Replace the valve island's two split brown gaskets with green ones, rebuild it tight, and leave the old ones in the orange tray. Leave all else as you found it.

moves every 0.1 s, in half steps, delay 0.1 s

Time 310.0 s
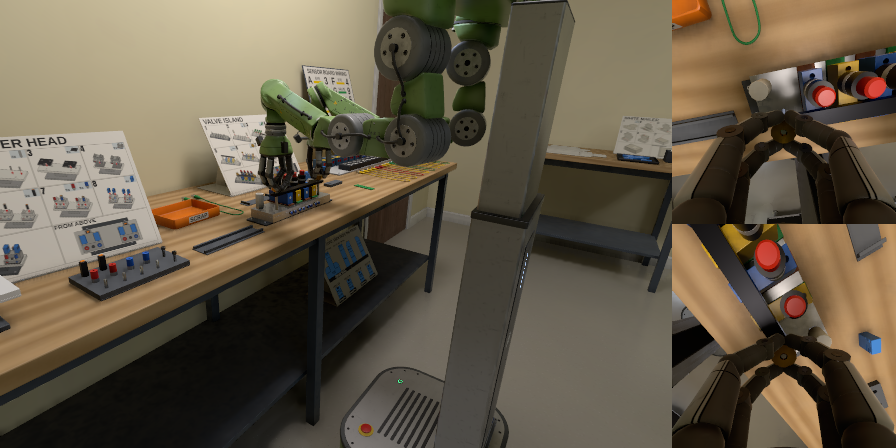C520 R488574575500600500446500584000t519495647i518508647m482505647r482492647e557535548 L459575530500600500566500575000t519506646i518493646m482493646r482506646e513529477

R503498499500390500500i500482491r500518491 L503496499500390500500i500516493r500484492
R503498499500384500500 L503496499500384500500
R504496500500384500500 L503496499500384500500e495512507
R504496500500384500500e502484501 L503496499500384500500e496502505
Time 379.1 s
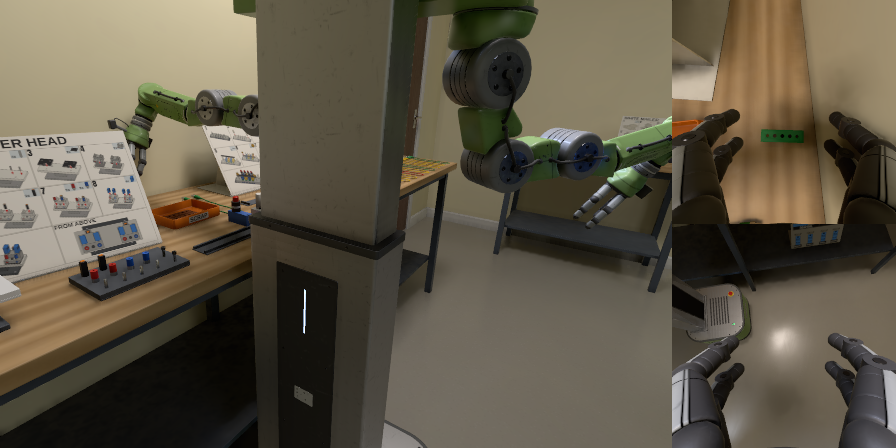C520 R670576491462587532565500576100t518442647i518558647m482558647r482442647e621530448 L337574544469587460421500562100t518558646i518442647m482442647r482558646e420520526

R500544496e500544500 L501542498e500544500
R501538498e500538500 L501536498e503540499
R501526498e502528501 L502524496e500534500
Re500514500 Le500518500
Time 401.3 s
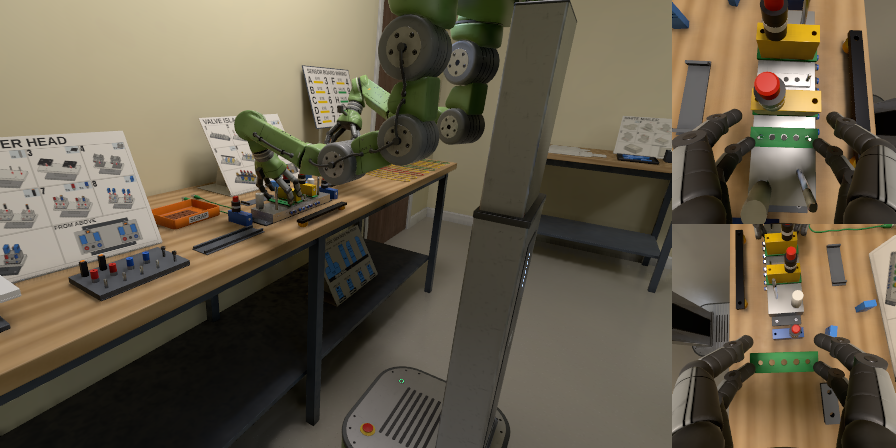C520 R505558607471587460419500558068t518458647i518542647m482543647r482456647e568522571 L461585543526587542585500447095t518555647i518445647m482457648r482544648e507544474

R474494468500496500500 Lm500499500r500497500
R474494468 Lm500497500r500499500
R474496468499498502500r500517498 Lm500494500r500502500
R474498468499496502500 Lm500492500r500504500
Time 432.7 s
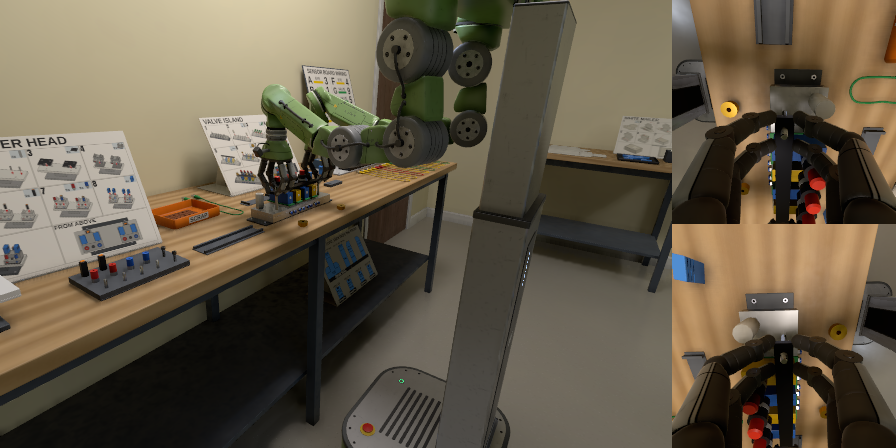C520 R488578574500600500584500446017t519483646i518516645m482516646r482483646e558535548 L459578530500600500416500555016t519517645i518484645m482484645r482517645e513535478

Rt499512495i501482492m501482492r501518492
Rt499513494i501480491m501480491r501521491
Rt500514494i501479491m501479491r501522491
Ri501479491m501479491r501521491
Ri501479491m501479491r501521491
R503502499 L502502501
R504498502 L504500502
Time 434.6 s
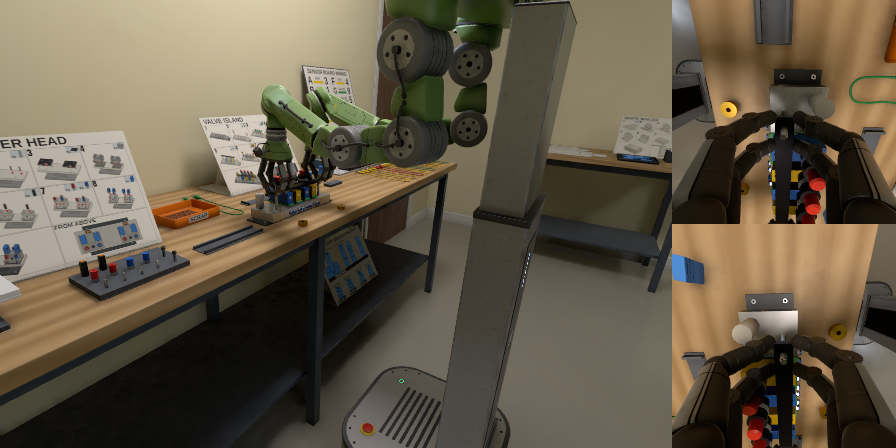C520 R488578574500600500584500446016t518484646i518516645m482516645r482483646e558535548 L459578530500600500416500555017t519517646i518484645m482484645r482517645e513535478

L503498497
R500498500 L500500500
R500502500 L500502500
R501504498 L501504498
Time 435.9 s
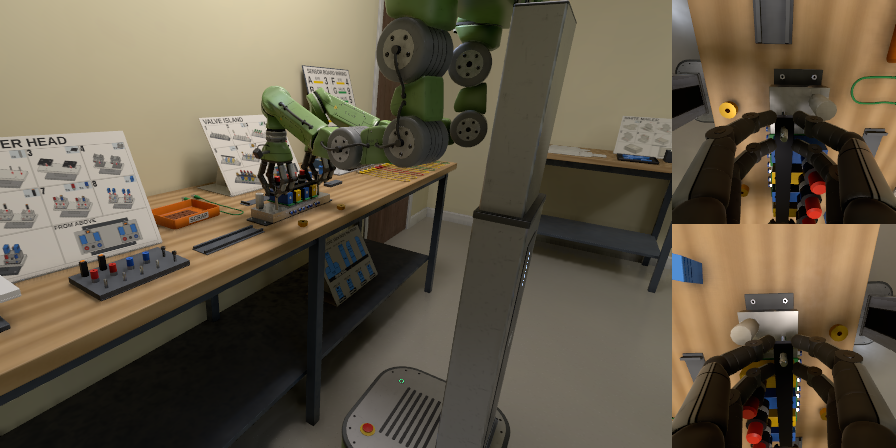C520 R488579574500600500584500446017t518483646i518516645m482516645r482483646e558535548 L459579530500600500416500555017t519517646i518484645m482484645r482517645e513536478

hold
R501500498
R501502498t500508497i501489496m501488496r501512496 L502500496t500490495i500516493m500516494r500484493
Rt500503499i500496499m500496499r500504499 L502502496t500496498i500506498m500505498r500494498
Rt500499500i500501500m500501500r500499500 Lt500501500i500499500m500499500r500501500
Rt500499500i500501500m500501500r500499500 Lt500501500i500499500m500499500r500501500
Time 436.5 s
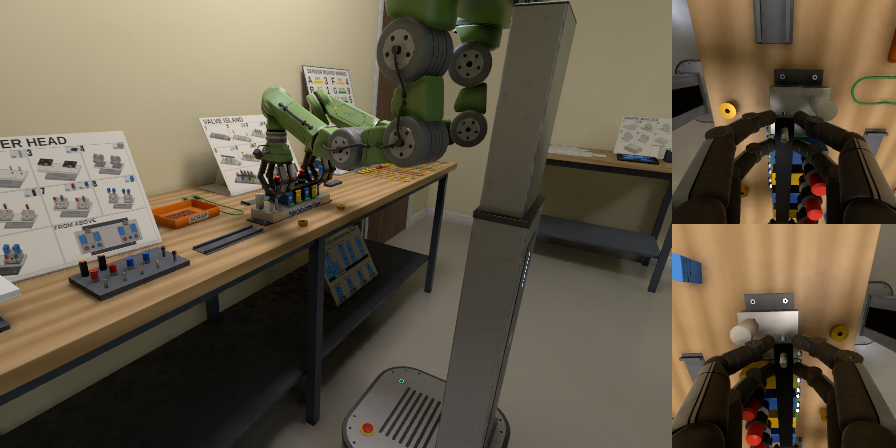C520 R488579574500600500584500446018t518483646i518517646m482517646r482483646e558536548 L459579530500600500416500555018t519518645i518484645m482484645r482518645e513536478

Rt500498500i500501500m500501500r500498500 L501500498500498500500t500502500i500498500m500499500r500501500
Rt500498500i500502500m500502500r500498500 Lt500502500i500498500m500498500r500502500
Rt500497500i500503500m500503500r500497500 Lt500503500i500497500m500497500r500503500
R503500499 Lt500502500i500498500r500502500
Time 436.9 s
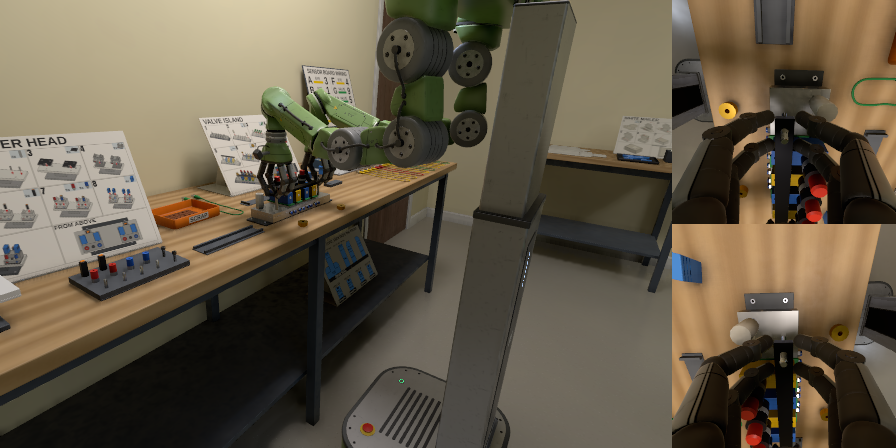C520 R488579574500600500584500446023t518480646i518519646m482519646r482480646e558536548 L459579530500600500416500554023t519520646i518481646m482481645r482520646e513536478

Rt500498500i500503500m500503500r500497500 Li500497500m500497500r500502500
Rt500498500m500503500 Lt500502501i500497501m500497501r500502501
Ri500502500r500498500
Li500498501m500498501
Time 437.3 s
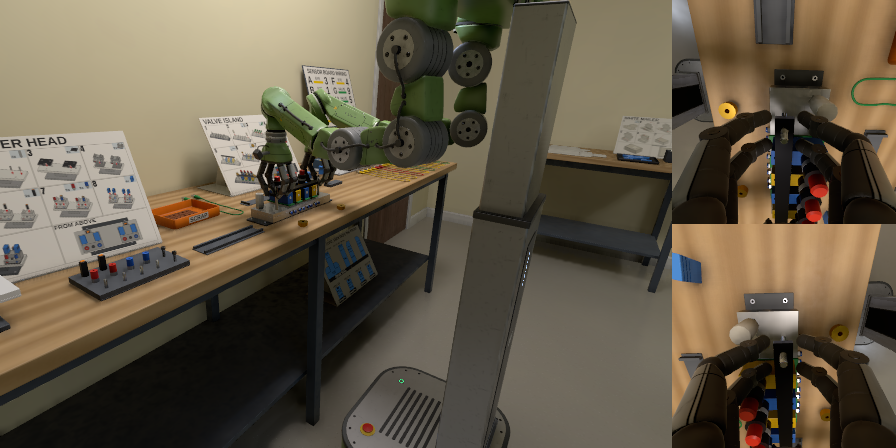C520 R488579574500600500584500446030t518477646i518522646m482523646r482477646e558536548 L459579530500600500416500554030t519523646i518477646m482478646r482523646e513536478

Ri500502500 Lr500501500
Li500499500
Ri500501500
R503496499 L503496499
R503488499 L503490499
R501480498t500501500i500499500m500499500r500502500 L501482498t500499500i500502500m500501500r500498500
R501472498500498500500t500502500i500498500m500497500r500504500 L501472498t500495498i500507498m500507498r500494498
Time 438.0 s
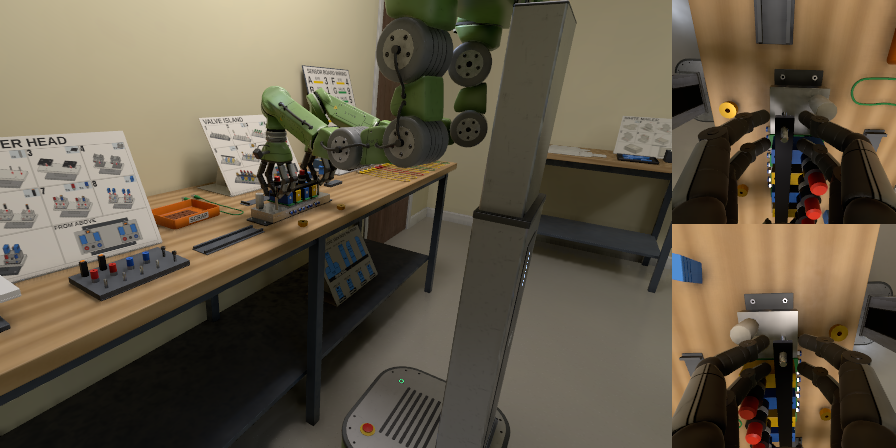C520 R488579574500600500584500446031t518477646i518524646m482523646r482476646e558535548 L459578530500600500416500554031t519523647i518476647m482477647r482524646e513536478

R503464499500494500500t500507498i500490498m500489497r500511497 L503466499500496500500t500499500i500501500m500501500r500499500
R510450496500482500500t500500501i500500501m500499500r500501500 L503460499500478500500
R520446489500466500500i500501501m500503501r500497501 L503456497500460500500i500498501
R539462475500454500500t500497501 L509456493500448500500
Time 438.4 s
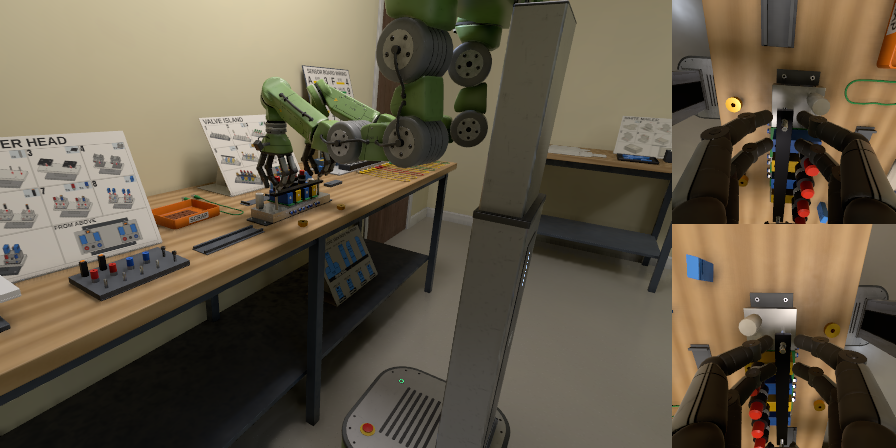C520 R489571574500600500587500451022t518481645i518519645m482517645r482483645e558530548 L459572530500600500412500548027t519522646i518479646m482479646r482521646e512532478

R558486464500450500500e550502478 L517466490500442500500
R567514458500452500500e560530475 L526482485500440500500e516490487
R567538458500454500500e562542476 L534500480500438500500e510490491
R556560465499454497500e536524487 L545520471500432500500e533528473
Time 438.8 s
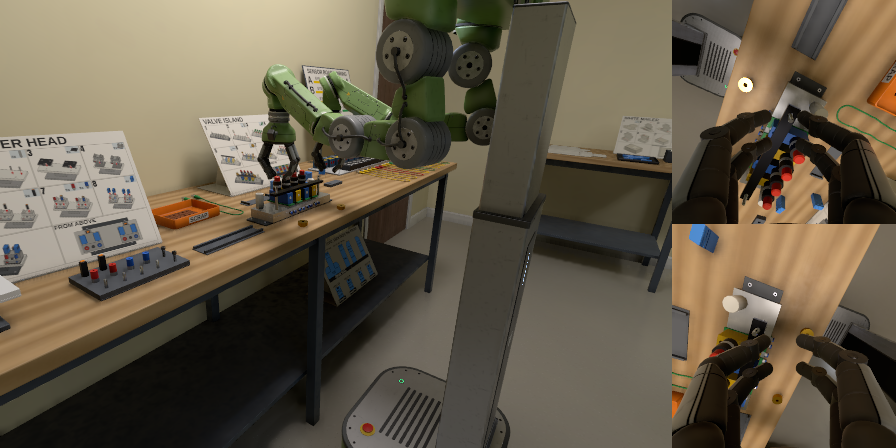C520 R499567567499600500599501484028t518478647i518521646m482522646r482478647e569530544 L462565528500600500400500509028t519522647i518478647m482478647r482522646e514529477

R543574474499454497500e523508492 L553538466500428500500e541548465
R526566485500464500500e525500493 L556544465501426498500e544548462
R513554490501476503500e518502492 L553548466499426497500e542544461
R506538496499488502500e512504496 L545552471498428499500e535542467
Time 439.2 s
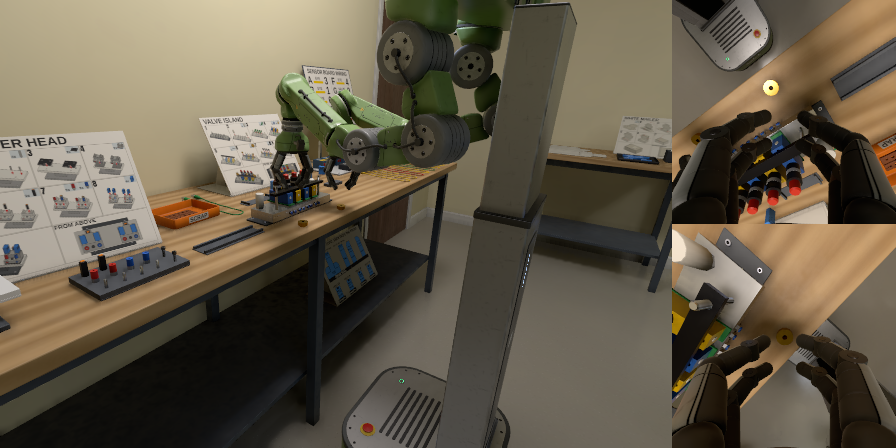C520 R508581562501600500599499516028t518478646i518522646m482522646r482478647e580534540 L473571521499600501410500457028t519522647i518478647m482478647r482522646e523537469

R503526499e503502499 L534552480498434499500e529536473
Re495558502 L520546489501448498500e518528483
R501504498 L509536495501466498500e508520490
Re495560502 L503528499500484500500e504512495
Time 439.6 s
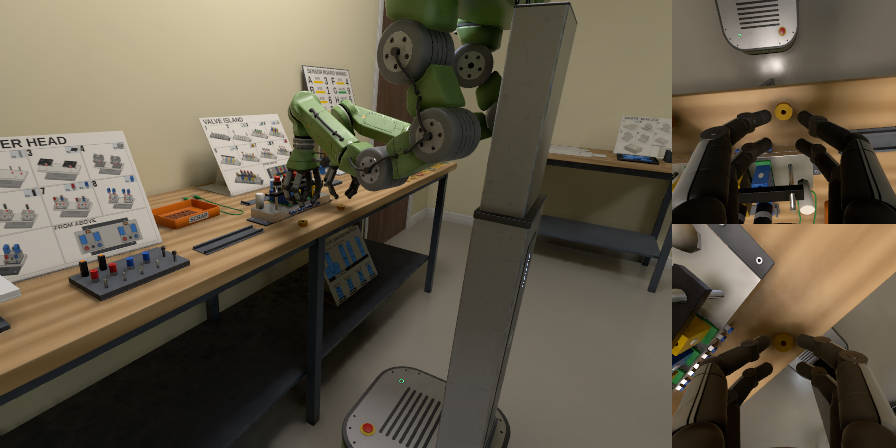C520 R509587562500600499598500521028t518478646i518522646m482522646r482478647e581535539 L480582517500600500439500420028t519522647i518478647m482478647r482522646e529545463

L503522499
L501512498
R503498499 L501502498500500500500
Re493554501
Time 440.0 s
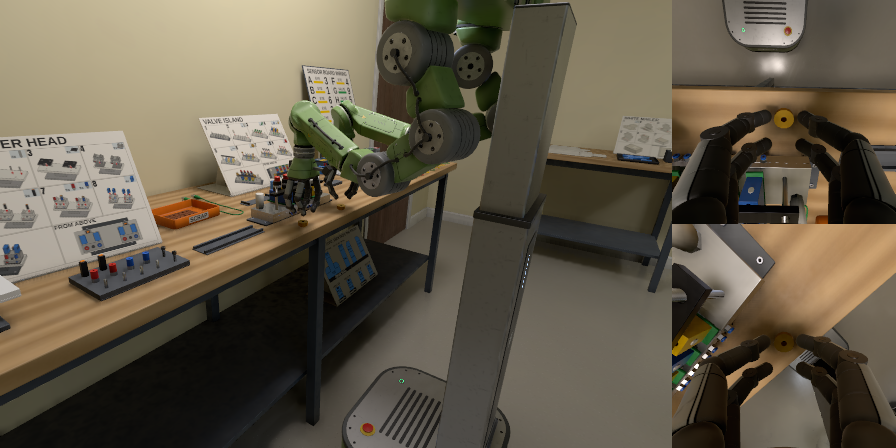C520 R508587561500600500598500521028t518478646i518522646m482522646r482478647e581535539 L480587517500600500445500416028t519522647i518478647m482478647r482522646e530548462

Re493554501
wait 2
R501514498e500520500 L501514498e500498500
R501528498502500501500 L500528500
R501536498 L502536501
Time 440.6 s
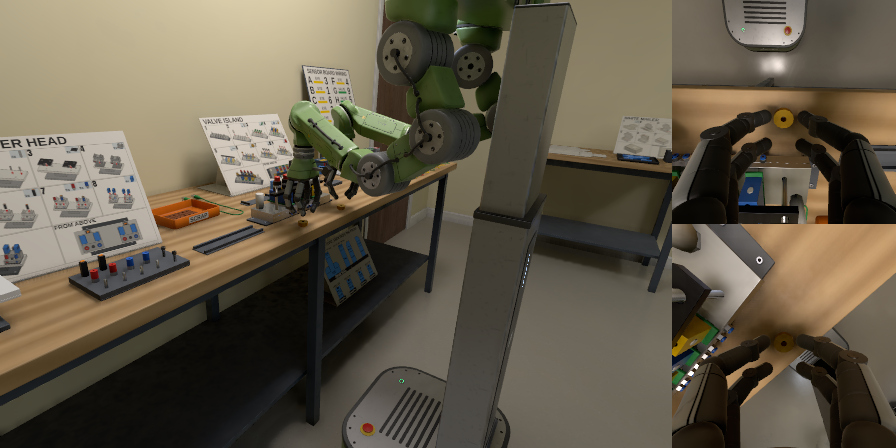C520 R509588561500600500598500521028t518478646i518522646m482522646r482478647e581537539 L480588517500600500445500416028t519522647i518478647m482478647r482522646e530547462

R501536498t500503500i500498500m500498500r500503500 L502536501t500497500i500503500m500503500r500498500
R503530499t500503499i500496499m500496499r500504499 L501530498t500498499i500504499m500504499r500497499
R502520501t500506498i500490497m500490497r500510497 L501520498t500494498i500509497m500509497r500491497
Rt500501500i500499500m500499500r500502500 Lt500499500i500501500m500501500r500499500
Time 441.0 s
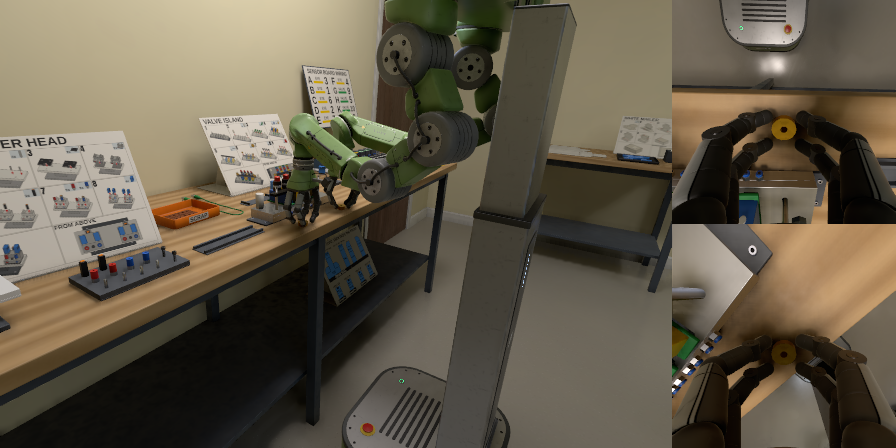C520 R508596561500600500598500521024t518480646i518520646m482520646r482480647e582541539 L480596517500600500445500416024t519520646i518480646m482480646r482521646e531551462

R501502498t500504500i500495499m500495499r500505499 L503502499t500497499i500505499m500504499r500496499
Rt500498502i500504502m500503502r500496502 Lt500501502i500497502m500497502r500502502
Rt500500501i500500501m500500501r500500501 Lt500498500i500503500m500503500r500497500
Rt500504500i500498501m500498501r500503501 Lt500500501i500500501m500500501r500501501
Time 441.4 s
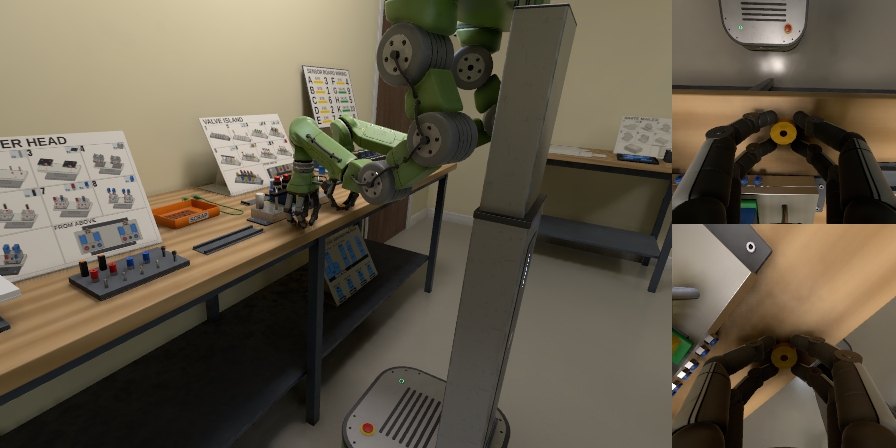C520 R508597561500600500598500521018t518483647i518516646m482516646r482484646e582542539 L480597517500600500445500416018t519518646i518484646m482483646r482517646e531552461

Rm500496500 Lt500496500i500504500m500504500r500497500
Rt500505500i500496500m500496500r500505500 Li500504501m500503501r500497501
Rt500504500i500495500m500496500r500505500 Lt500495500i500504500m500504500
Rt500504500m500496500r500505500 Lt500496500i500505500m500505500r500496500
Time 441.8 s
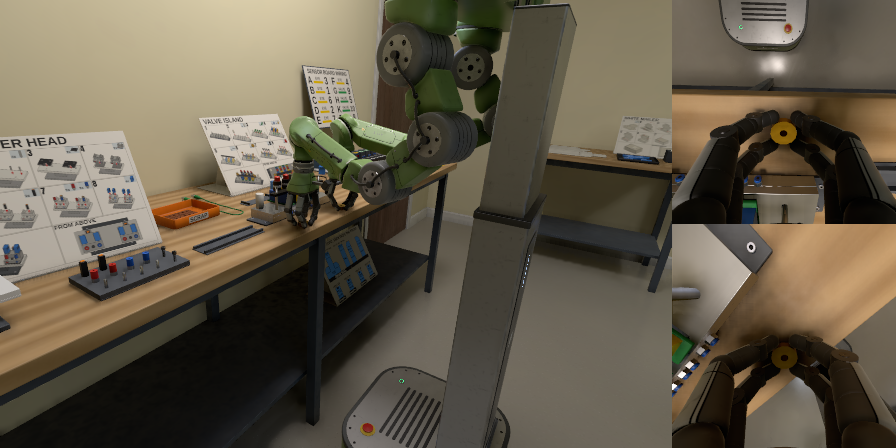C520 R508597561500600500598500521009t518488646i518513646m482513646r482488647e582542539 L480597517500600500445500416011t519514646i518487647m482487647r482515646e531552461

Rt500505500i500495500m500495500r500505500 Lt500496500i500506500m500505500r500495500
Rt500505500i500495500m500495500r500506500 Lt500495500m500505500r500495500
Rt500505500i500495500m500495500 Lt500495500i500506500m500505500r500495500
Ri500494500m500494500 Lt500495500m500506500r500494500
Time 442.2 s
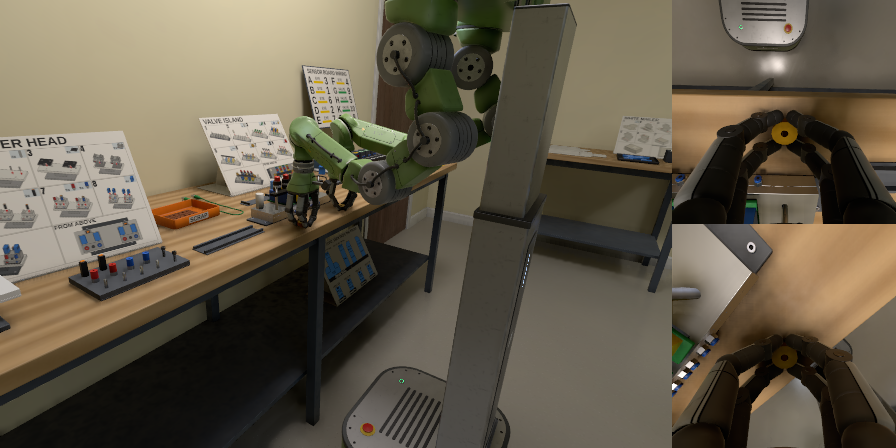C520 R508597561500600500598500521001t519492647i518509647m482510647r482492648e582542539 L480597517500600500445500416002t519509647i518492647m482491647r482510647e531552461

Rt500506498i500491497m500491497r500510496 Lt500498499i500504498m500503499r500497499
Rt500510495i500485493m500485493r500516492 Lt500493497i500511495m500510496r500490496
Rt500512494i500482491m500483491r500518491 Lt499489495i500517492m500516492r500484492
Rt499512494i500482490m500482490r500519490 Lt499487494i500520490m500519490r500481491
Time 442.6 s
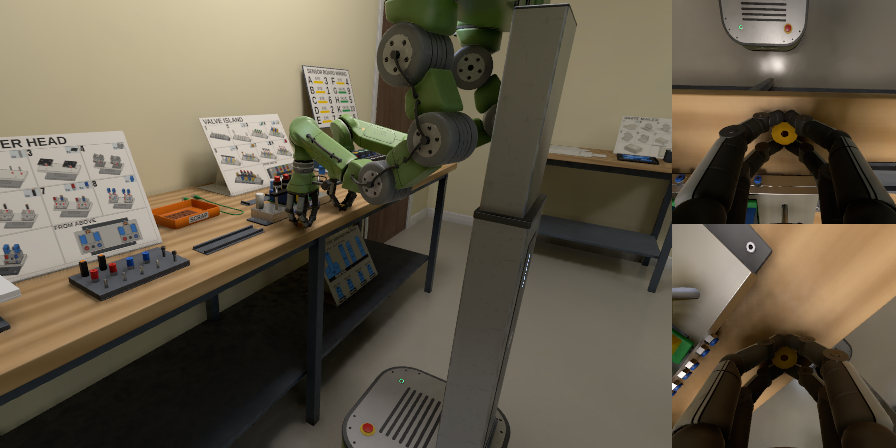C520 R508597561500600500598500521000t519496646i518506647m482506647r482495647e582542539 L480597517500600500445500416000t519507647i518494647m482494647r482508647e531552461

Ri500482491m500485492 Lt499491496i500515493m500515493r500484493
Lt499494497i500510495m500512494r500487494
Rr500516492 Li500510495m500511495
hold
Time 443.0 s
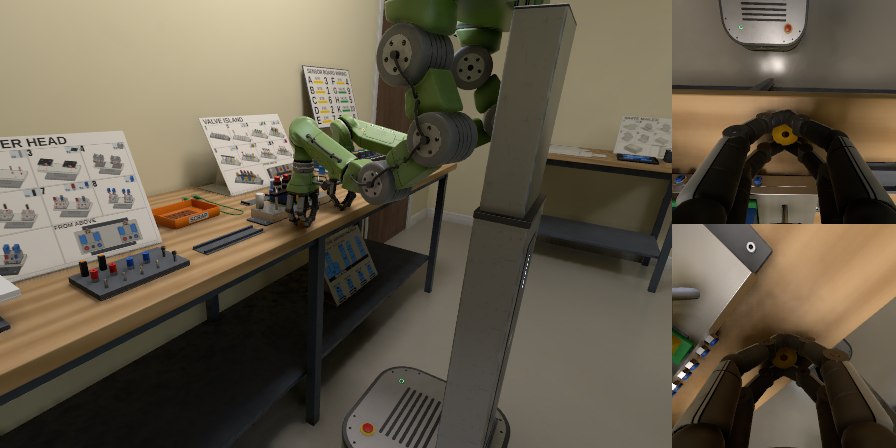C520 R508597561500600500598500521000t520496646i518506647m482503645r482497646e582542539 L480597517500600500445500416000t520504646i518497646m482496646r482507647e531552461

hold
R502490501 L503488499
R502480501 L503478499500498500500
R503468499500494500500 L501470498500488500500
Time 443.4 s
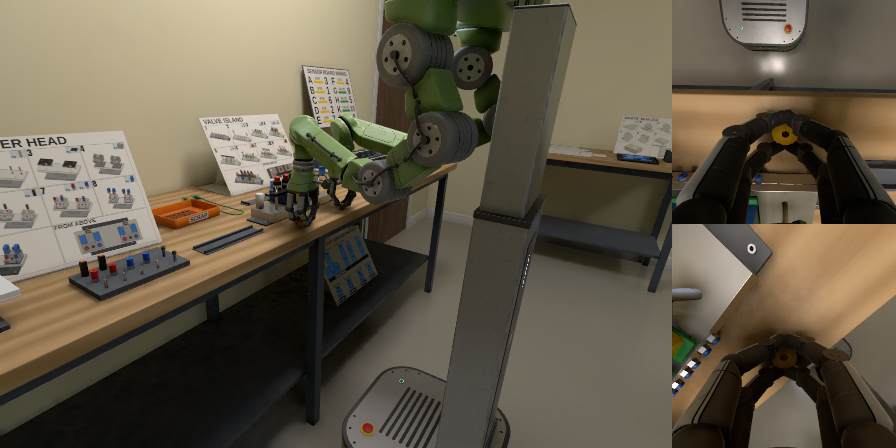C520 R508596562500600500598500521000t520496646i518506647m482503645r482497646e582541539 L480596517500600500445500416000t520504646i518497646m482495646r482507647e531551461

R500460500500486500500 L500464500500474500500
R491442507500472500500 L497448501500448500500t499492496i500513493m500514493r500485493
R479426513500460500500e460500514 L491432505500424500500t499491496i500515492m500515492r500483492e488452512
R465422522500452500500e441506521 L483424510500406500500m500516492e481444520
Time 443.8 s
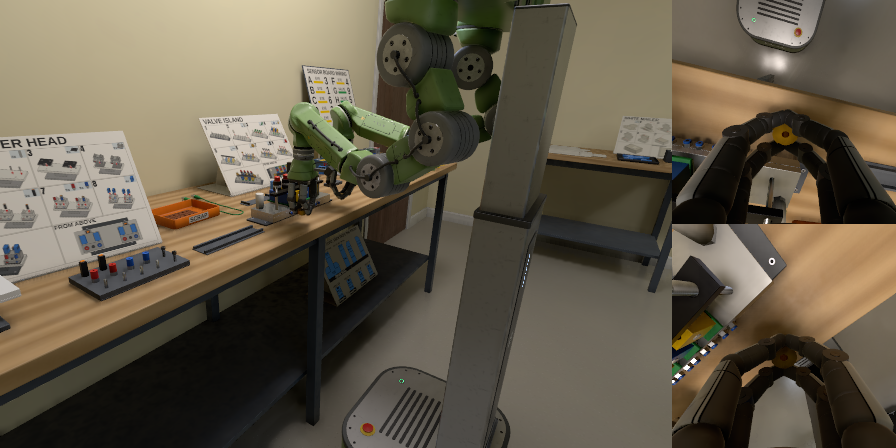C520 R507586563500600500593500536000t520496646i518506647m482503645r482497646e581537539 L479586517500600500471500404000t520503645i518498646m482496646r482507647e530548463

R454430528500452500500e462502514 L474424515500396500500e470452531
R458448528501462498500 L462436523500400500500t498491495r500482491
R467464523499474497500 L456450527500410500500m500516492
R473472519500478500500 L460464524500428500500
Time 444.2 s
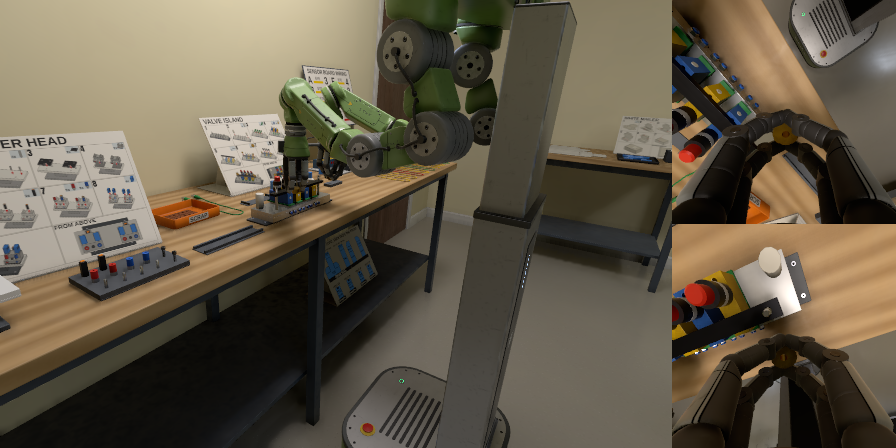C520 R499574568500600500580500560000t520496646i518506647m482503645r482497646e569535544 L474573520500600500535500406000t520503646i518497646m482496646r482507647e524538469

R476476516499480502500 L466476520500444500500
R476478516500480500500 L469484517502454501500
R476480516502478501500 L471486518502456501500
R476490516501476503500 L472490516502456501500
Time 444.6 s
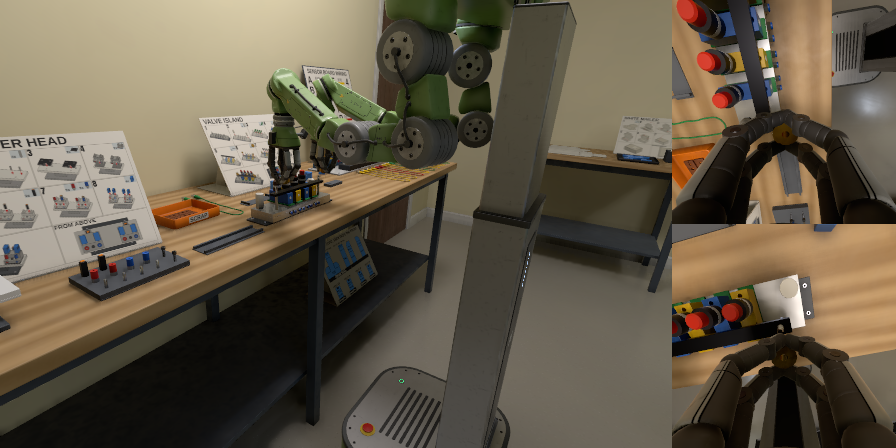C520 R492568572501600500567500574000t520496646i518506647m482503645r482497646e562529547 L465567526500600500576500435000t520503645i518497646m482496646r482507647e516533475

R481500516499478502500 L474494515501458503500
R490510509500486500500 L480500511499460502500e483498515
R497514501 L488506508500466500500e489498511
R503510497 L495514502502480501500e495504502
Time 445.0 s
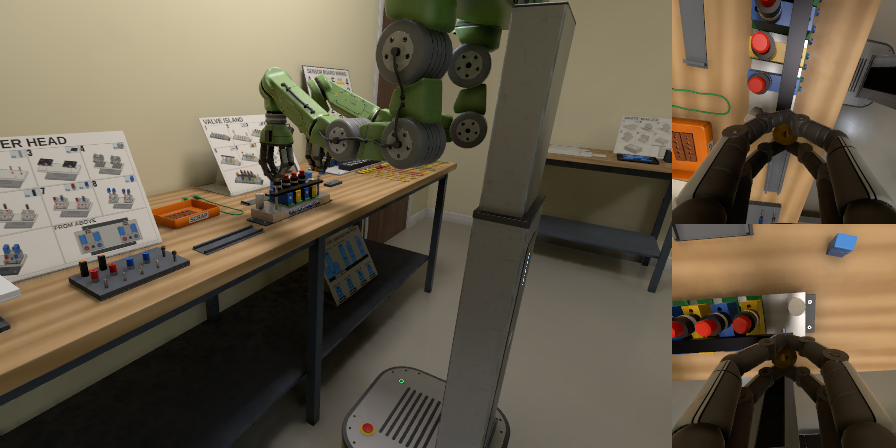C520 R488569575500600500557500582000t520496646i518506647m482503645r482497646e558528549 L459567529500600499592499462000t520503645i518497646m482496646r482507647e512531479

L500516500501492503500
L503510499
hold
hold
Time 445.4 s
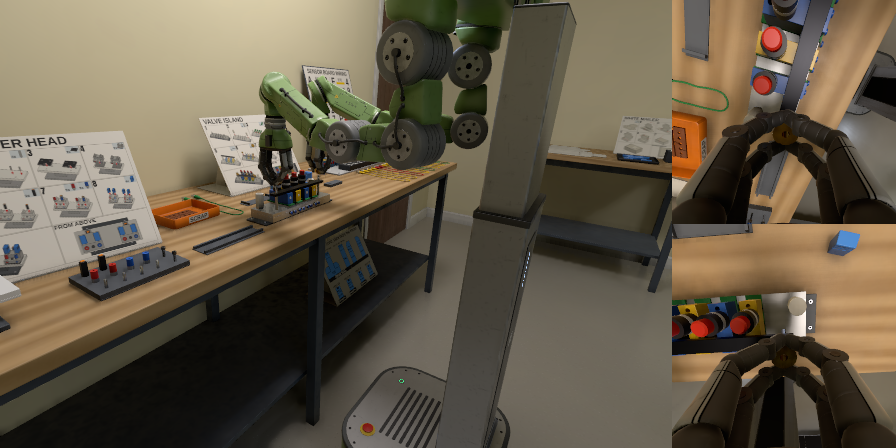C520 R489570575500600500557500582000t520497646i518506647m482503645r482497646e558529549 L459570530500600500595500468000t520503645i518497646m482496646r482507647e511533479

L501498498
hold
R501498498 L501500498
R499500497 L499502497
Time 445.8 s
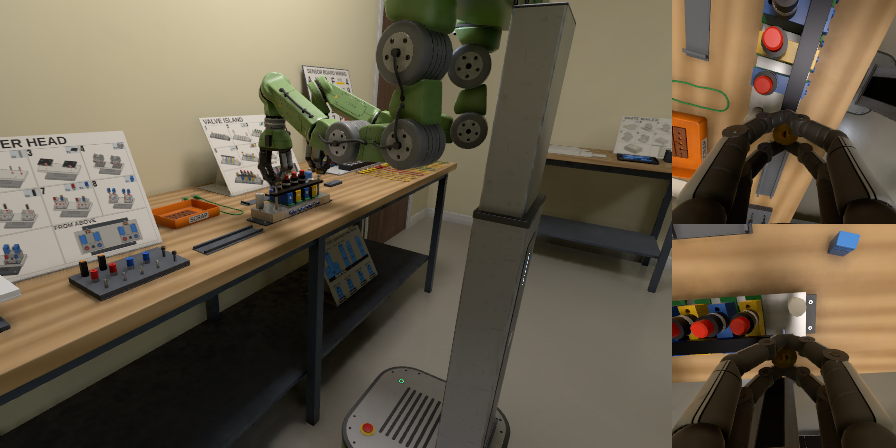C520 R489570575500600500557500582000t520497646i518506647m482503645r482497646e558529549 L458570530500600500595500468000t520503645i518497646m482496646r482507647e511533479

R499502497e496502500 L499502497e498494499
R501504498e500502500 L501504498e501492498
R503506499 L503504499
R503508499 L503506499
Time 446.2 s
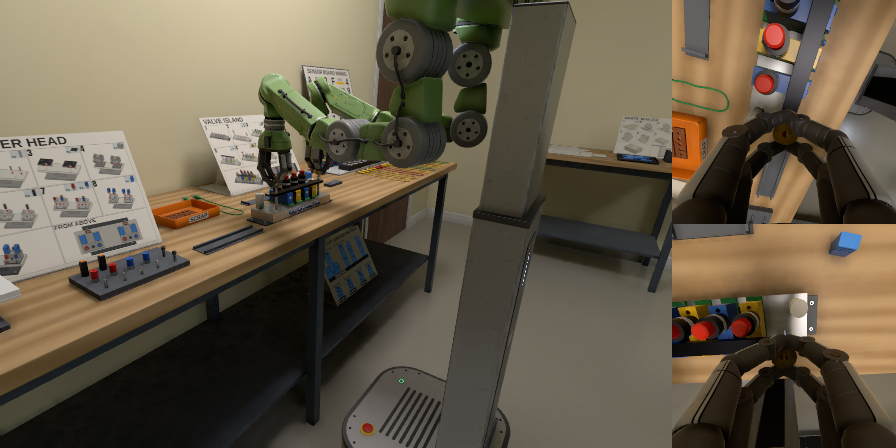C520 R488571575500600500557500582000t520497646i518506647m482503645r482497646e558529549 L458571530500600500595500468000t520503645i518497646m482496646r482507647e511532479

R502508501 L503508499
R503508499 L503510499
R501506498 L503510499501500498500
Lr500483492
